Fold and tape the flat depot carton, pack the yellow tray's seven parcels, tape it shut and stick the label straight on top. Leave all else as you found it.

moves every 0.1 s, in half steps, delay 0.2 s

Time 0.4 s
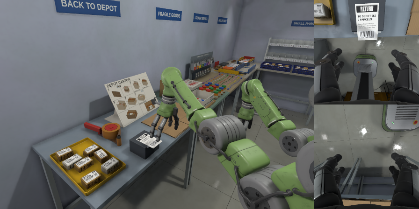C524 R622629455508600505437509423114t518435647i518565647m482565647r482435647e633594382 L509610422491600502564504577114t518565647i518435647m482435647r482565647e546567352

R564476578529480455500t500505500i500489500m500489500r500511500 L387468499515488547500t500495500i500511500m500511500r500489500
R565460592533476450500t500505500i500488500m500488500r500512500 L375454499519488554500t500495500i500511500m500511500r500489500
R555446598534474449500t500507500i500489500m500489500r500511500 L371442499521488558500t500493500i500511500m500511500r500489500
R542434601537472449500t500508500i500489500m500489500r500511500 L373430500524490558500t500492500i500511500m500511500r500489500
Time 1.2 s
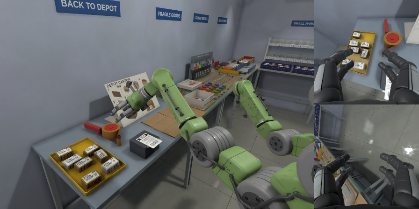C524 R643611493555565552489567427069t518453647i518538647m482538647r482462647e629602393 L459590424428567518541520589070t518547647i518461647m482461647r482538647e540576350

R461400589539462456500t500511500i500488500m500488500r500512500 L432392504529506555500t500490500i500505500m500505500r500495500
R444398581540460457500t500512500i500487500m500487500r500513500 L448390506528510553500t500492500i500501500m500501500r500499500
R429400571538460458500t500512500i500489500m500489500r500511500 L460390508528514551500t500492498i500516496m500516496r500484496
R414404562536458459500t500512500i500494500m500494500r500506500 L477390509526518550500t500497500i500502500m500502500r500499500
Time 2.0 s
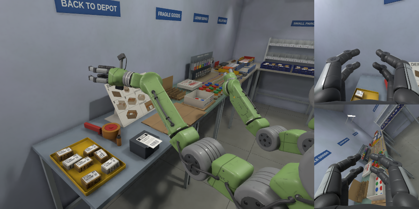C524 R618569528532495595563576483018t518481647i518515647m482515647r482484647e624604402 L438543429410491543542513590036t518528646i518476646m482476646r482524646e534584347

R360440505531448462500t500507499i500494498m500494498r500506498 L540426516512534539500
R380456495525456468500t500496502i500511504m500508503r500492503 L541446513508532533500
R413472487516468476500t500498501i500507502 L535466507505524523500
R433484487512474481500 L527478502500518516500
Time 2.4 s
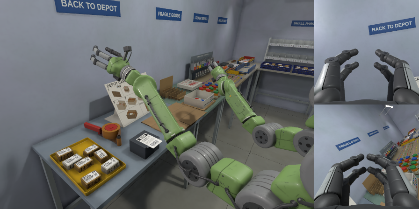C524 R589554532493470595580555523003t518488645i518507644m482508644r482493644e622603406 L445526433429463560557518580040t518528647i518472646m482472646r482527646e533586343

R441486487511476484500i500503501 L525480503501516513500
R443488488510478485500 L523480503501516513500
R424490478512472481500 L535484504499522517500
R392494465517460471500e497464499 L556488508495532522500e508428471
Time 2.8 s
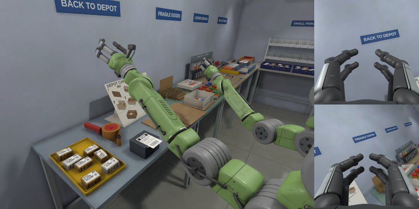C524 R574551530472464589581541542013t518485646i518514646m482514647r482486646e621598406 L451521435442454567565525572040t518528647i518472646m482472646r482527646e534579339

R372502451519452463500e495486508 L568496512489538525500e499474482
R354518441517444455500 L569508514484540524500e493494488
R366532434515444456500 L567522511480540521500e492498486
R387538426516446457500e492490514 L568536508475540520500e490504487
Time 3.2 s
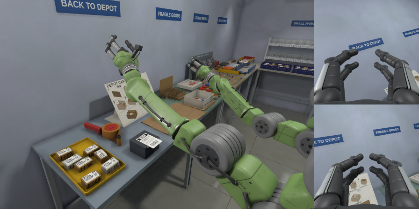C524 R551550522441464572572517567013t518485646i518514647m482514647r482486646e619591407 L463518438466450580574539555040t518528647i518472646m482472646r482527646e537564332

R399550419515446456500 L567548502472538519500e488510488
R411558416513446457500e490488518 L562560495467536515500e489518490
R426566414512448455500 L556570487462534514500
R443576413513450452500 L547582481459530513500
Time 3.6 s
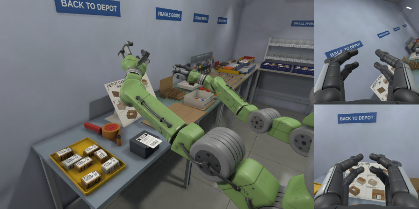C524 R526560506410481540543490590013t518485646i518514647m482514647r482486646e616588412 L478527440497463593578557525040t518528647i518472646m482472646r482527646e536565329

R458580415512450451500e484430519 L538590474456526513500e485540495
R475586420512452451500e482430520 L530600468452522510500e484552496
R493584423512452451500e479468522 L521606457447518509500e487530494
R509590429513454448500e478484525 L512608446447514509500e493506488
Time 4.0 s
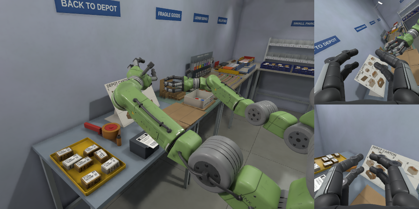C524 R514578487401512506503474597013t518485646i518514647m482514647r482486646e613581415 L489546436518493598575566491040t518528647i518472646m482472646r482528646e535569326

R524588436512454446500e475484524 L502608438444510508500
R538582444512456446500e475482524 L494606429442506509500
R553582456513458445500e474486523 L486608419440502509500
R565574468516458446500e476484522 L476602410441498510500
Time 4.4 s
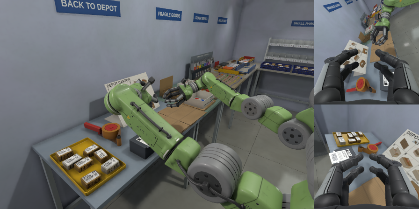C524 R517598472415547477461473588013t518485646i518514647m482514647r482486646e609576419 L491570424526532591569560459040t518528647i518472646m482472646r482528646e534572323

R575566480518458445500e475484520 L470596404442494509500
R582556492518460445500e475480520 L464586402443490511500
R581544502518466449500 L466570409450490510500
R568528508516472460500 L467552419459490509500
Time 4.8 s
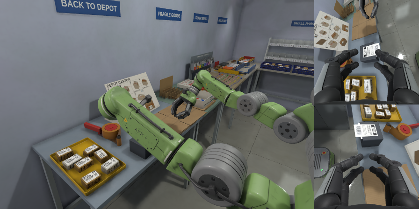C524 R532614466449578464429485568013t518485646i518514647m482514647r482486646e605574422 L485592405521568571566543439040t518528647i518472646m482472646r482528646e535570319

R556516511514478468500 L471542429466490509500
R550510514513480471500 L471532433468490510500
R540508511510486478500 L479524447476492507500
R519502505504492488500 L491510473489496505500
